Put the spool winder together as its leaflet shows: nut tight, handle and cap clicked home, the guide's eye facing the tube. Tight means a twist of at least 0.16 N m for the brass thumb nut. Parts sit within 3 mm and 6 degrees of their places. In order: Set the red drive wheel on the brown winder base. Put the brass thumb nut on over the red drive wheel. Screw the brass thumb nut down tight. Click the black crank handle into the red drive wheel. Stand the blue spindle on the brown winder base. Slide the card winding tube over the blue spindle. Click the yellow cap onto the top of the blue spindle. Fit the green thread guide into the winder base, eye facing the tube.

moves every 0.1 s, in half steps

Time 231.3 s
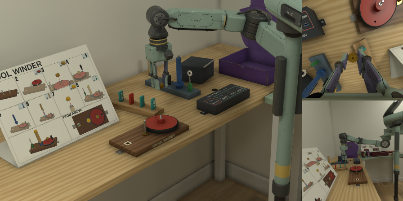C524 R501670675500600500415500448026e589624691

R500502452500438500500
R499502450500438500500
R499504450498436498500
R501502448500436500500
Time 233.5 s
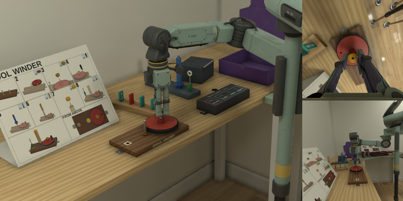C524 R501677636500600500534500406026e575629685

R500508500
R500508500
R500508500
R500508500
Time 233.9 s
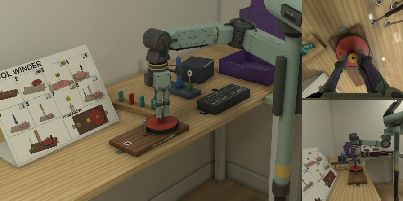C524 R501678636500600500534500406026e575630685

R500508500
R500508500
R500506500
R500504500
hold
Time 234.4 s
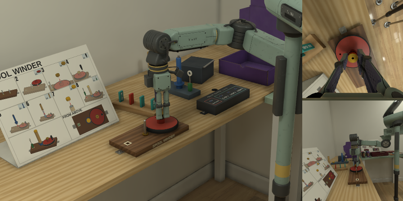C524 R501679636500600500534500406026e575630686

hold
R500502500500544500500
R500502500500588500500
R500502500500612500500
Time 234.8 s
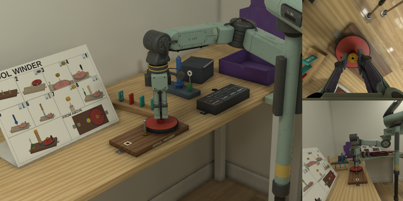C524 R501680636500600500495500400026e575629686

R500502500500612500500
R500502500500614500500e502492500
R500502500500614500500
R500502502500612500500
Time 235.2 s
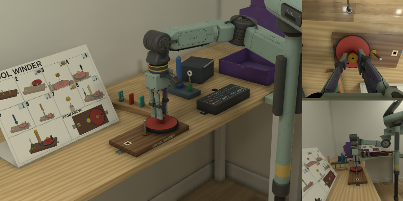C524 R501680635500600499425500434026e576627686

R500502502500610500500
R500502502500612500500
R500500502500614500500
R500500502500612500500
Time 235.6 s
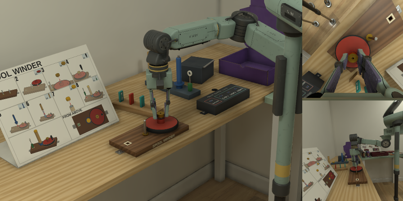C524 R501680635500600499400500507026e576623685

R500500502502614500500
R502500502502614498500
R502500502500610498500
R502500502500610500500
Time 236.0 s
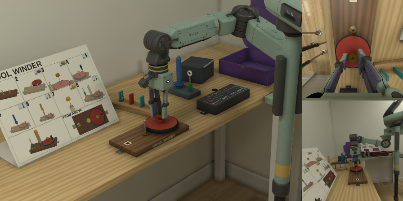C524 R500680635499600499436500577026e577618684

R502500502500610500500
R502500502500612498500
R504500502500614498500e501478492
R504500502500612498500
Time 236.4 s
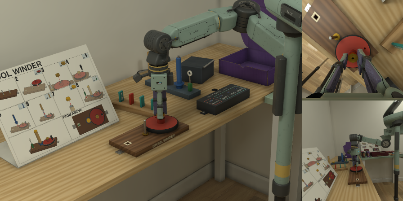C524 R500680636499600500510500599026e578613683

R504500502500612498500
R504498502500612498500e498496498
R504498500500612498500e498504502
R504498500500610498500
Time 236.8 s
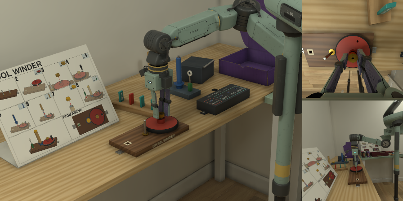C524 R500680636499600500578501562026e578612683

R504498500500612498500e498502500
R504498500500612498500
R504498500498612498500e500492496
R502498500500612498500
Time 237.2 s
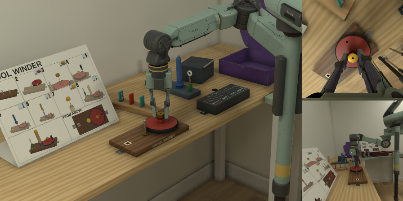C524 R500680636499600500599501487026e578610682

R502498500500606498500
R502498500500568498500
hold
hold
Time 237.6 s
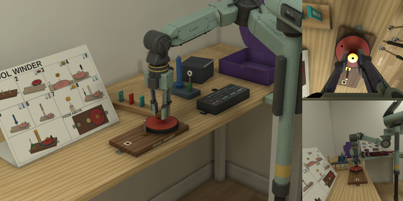C524 R500680636500600500586500449026e578606681

hold
R502498500500500500510
R502498500500500500506
hold
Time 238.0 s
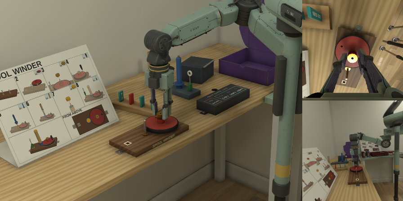C524 R501679636500600500586501449032e579606681

hold
R498500498500476498500
R500500498500436498500
R500500500500404500500
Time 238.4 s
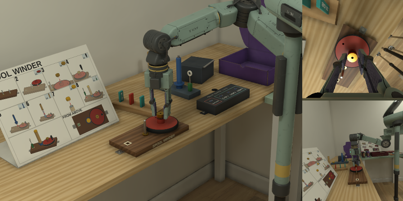C524 R501679636500600500597500476032e578608681

R500502502500394500500
R500500500500390500500
R500500498500390500500e497534512
R500500500500392500500
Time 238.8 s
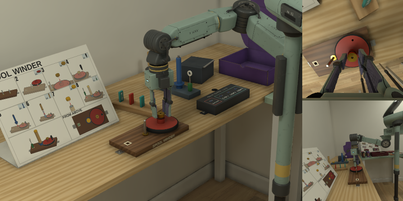C524 R501679636500600500586500551032e577614683

R500502500500392500500
R500500500500392500500
R500500500500392500500
R500500500500390500500
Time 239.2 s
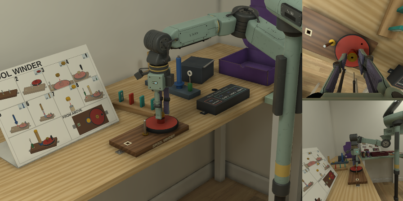C524 R501679636499600500525500597032e577619685

R500500500500390500500
R500500500500392500500
R500500500500390500500
R500500500500392500500
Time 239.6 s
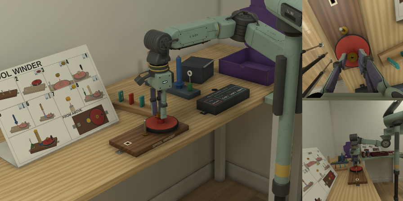C524 R501679636499600500450500587032e577623685

R500500500500392500500
R500500500500390500500e496524502
R500500500500390500500
R500502500500392500500
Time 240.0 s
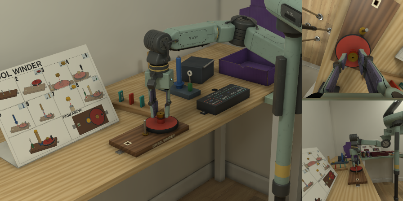C524 R501679636500600499404500527032e576627686

R500500500500392500500
R500500498500390500500
R500500500500390500500
R500500500500416500500
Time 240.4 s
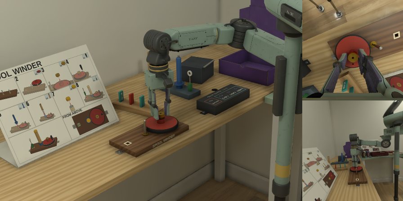C524 R501679636500600499412500453032e575630686

R500500500500454500500
hold
hold
R500500500500502500487
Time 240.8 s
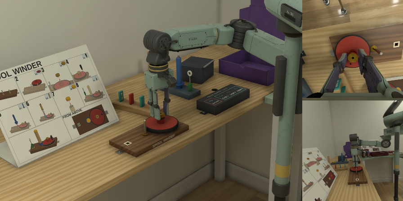C524 R501679636500600499418499443032e575630686

hold
hold
hold
hold
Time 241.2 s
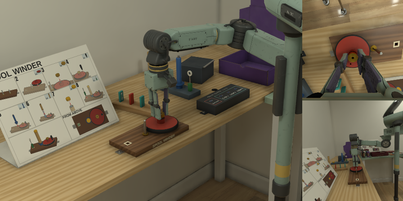C524 R501679636500600499418499443026e575630686

hold
R500500502500524500492
R500500502500564500500
R500500502502596500500e502492500
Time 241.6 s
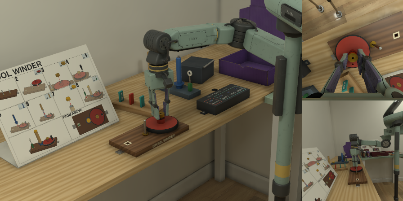C524 R501679636500600499405499469026e575630686

R500500502502608500500
R500500502500612500500
R500500502500612500500
R502500502500612498500
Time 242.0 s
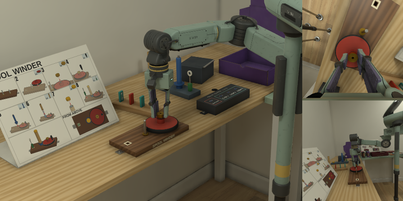C524 R500679635499600499411500545026e576627686

R502500502500612498500
R502502502500610498500
R502502502500610498500
R502502502500608498500e502486498
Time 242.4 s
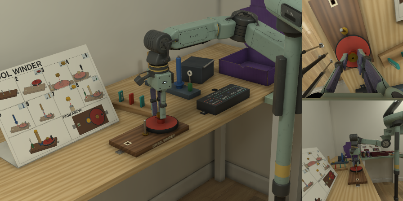C524 R500679635499600500468500595026e577623685

R502502502500612498500
R502502502500610498500
R502502502500612498500
R504502502500610498500
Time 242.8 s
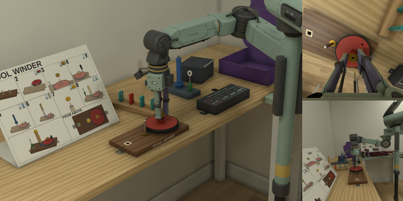C524 R500680636499600500545500589026e577619684

R504502502500610500500
R504502502500610500500
R504502500500608498500e501480494
R504502500500610498500
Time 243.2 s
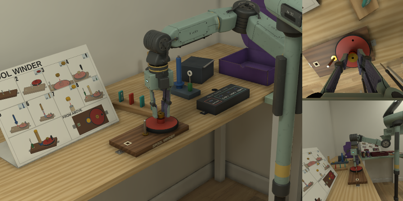C524 R500680636499600500595500532026e577614683

R504502500500610498500
R504502500500586498500
R502502500500546498500
hold
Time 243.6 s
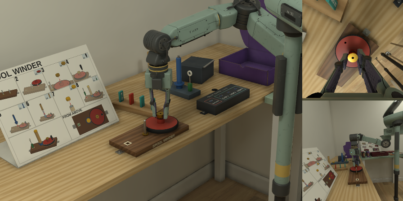C524 R500680636500600500599500483026e578610682

hold
hold
R502502500500500500510
R502502500500500500506
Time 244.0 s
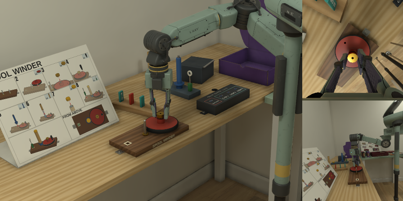C524 R501680636499600501599501483031e578610682

R502500500
hold
R500500500500476498500
R500500500500434498500
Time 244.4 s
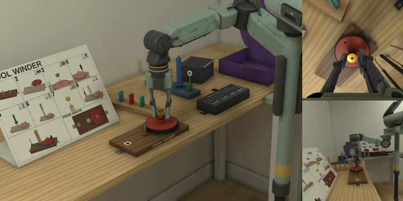C524 R501680636500600501600500495032e578610682

R498500498498402500500
R500500500498392500500
R500500500500390500500
R500500500500390500500
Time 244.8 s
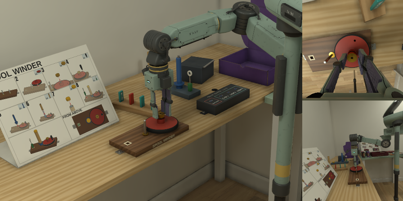C524 R501680636500600500576500565032e577615684

R500500498500390502500
R500500500500390502500e499530508
R500502500500390500500
R498502500500390500500
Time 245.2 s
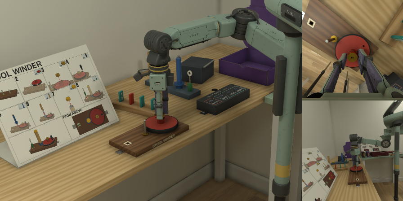C524 R501680636500600500507500600032e577621685

R500500500500390500500
R500500500500388500500
R500500500500392500500
R500502500500392500500
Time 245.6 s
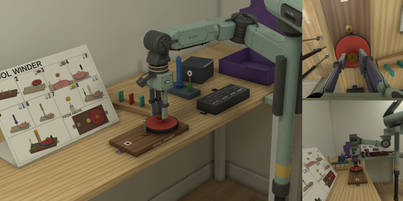C524 R501680636500600499434500575032e576625685

R500500500500392500500
R500500500500390500500
R500500500500390500500
R500500500500388500500
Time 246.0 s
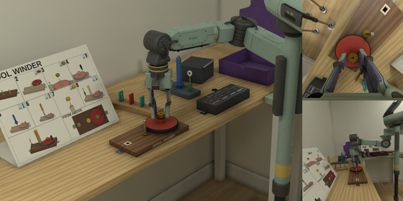C524 R501680636500600499400500507032e576628686

R500500500500390500500
R500500500500388500500e498520502
R500500500500414500500
R500502500500456500500
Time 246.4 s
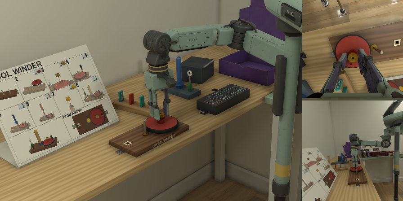C524 R501680636500600499418500443032e575631686

hold
hold
R500500500500502500488
hold
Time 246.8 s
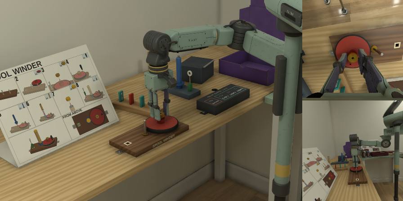C524 R501680636500600499419500441031e575631686

R500500500500500500500
hold
hold
hold
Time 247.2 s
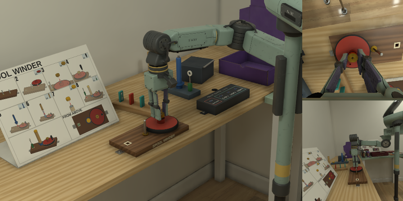C524 R500680636500600499419500441026e575631686

R502500500500524500492
R502500500500564500500
R502500500500596500500
R502500500500608500500
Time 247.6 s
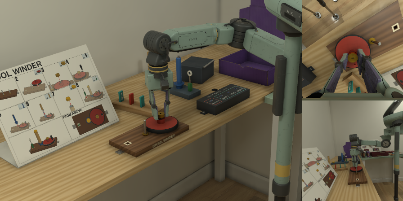C524 R500680636500600499401500485026e575630686

R502500500500610500500
R502500500500612500500
R502500502500612500500e504490500
R502500502500612500500
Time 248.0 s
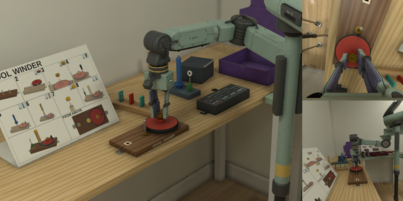C524 R500680636499600499420500560026e576627686

R502500502500610500500
R502500502500610498500
R502500502500612498500
R502500502500612498500
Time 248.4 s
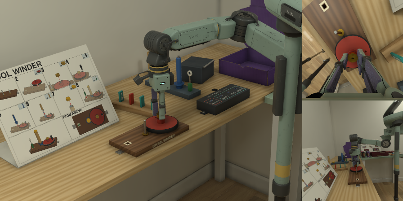C524 R500680636499600500485500599025e577623685

R502500502500612498500
R502500502500610498500e500482496
R502500502500612498500
R502500502500612498500
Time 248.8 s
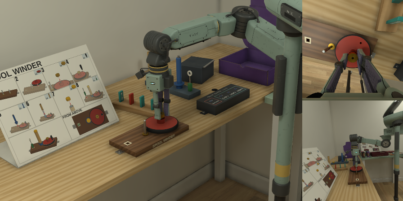C524 R500680636499600500559500581025e577619685

R502500502500614500500
R502500502500612500500
R502500502500610498500
R502500502500612498500e501478492
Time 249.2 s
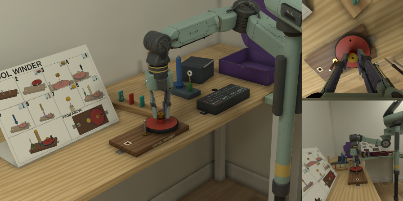C524 R500680636500600500599500516025e577613683

R502500502500588498500
R502500502500546498500
hold
hold
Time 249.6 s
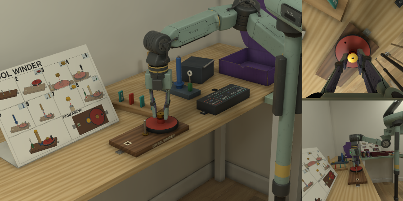C524 R500680636500600500599500486025e578611682

R500500500500500500500
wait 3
R500500500500500500510
R500500500500500500506
hold
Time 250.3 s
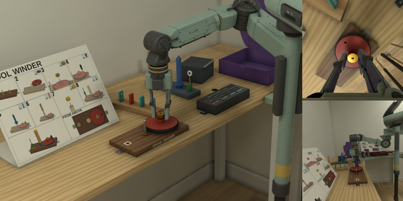C524 R500680636500600500599500486032e578611682

hold
R500500500500498500500
R500500500500466500500
R502500500500424500500
R502500500500398500500
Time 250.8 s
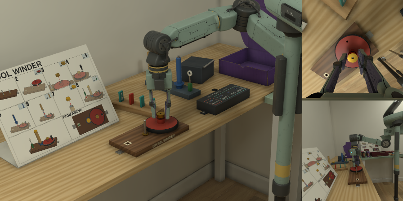C524 R501680636500600500599500511032e578613683

R500500500500392500500
R500500500500390500500
R500500500500388500500
R500500500502390500500
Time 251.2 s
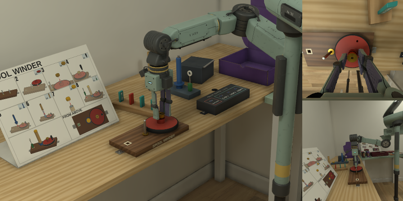C524 R501680636500600500564500577032e577618684

R500500500500390500500
R500500498500392500500
R500500500500392500500
R500500500500390500500e496526504
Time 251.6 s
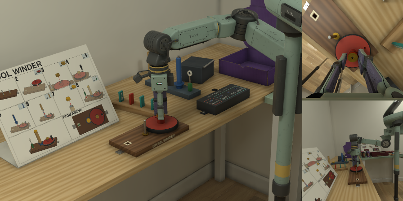C524 R501680636500600500491500600032e577622685

R500500500500390500500
R500500500500388500500
R500500500500390500500
R500500500500390500500
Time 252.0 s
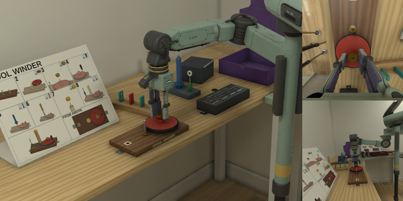C524 R501680636500600500423500564032e576626686

R500500500500390500500
R500500500500392500500
R500500500500392500500
R500500500500392500500
